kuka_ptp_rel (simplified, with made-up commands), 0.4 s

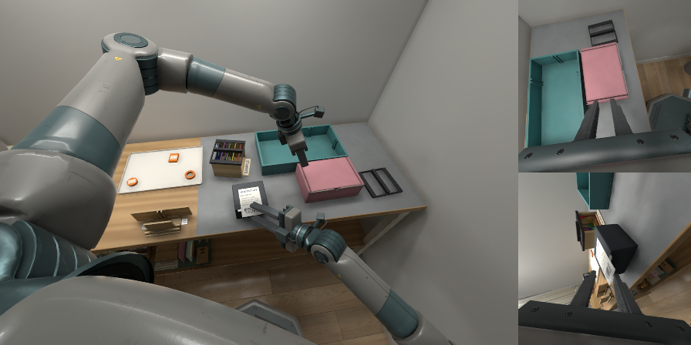R joints 18 21 -61 114 -142 34 95, 434 161 94, 27 89 -36, -39 -24 -89, 41. L joints 91 32 -108 103 -101 52 14, 642 63 182, 21 -31 -93, -87 -49 -3, 27. Torso joints 811. Base. Head 21 51. Camera 126 28 730, 58 22 -78, 36 -93 0

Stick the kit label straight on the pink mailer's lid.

R: PTP_REL {A1 -0.08, A2 0.21, A3 -0.17, A4 0.40, A5 -0.42, A6 0.01, A7 0.45}
R: GRIP(28.2)
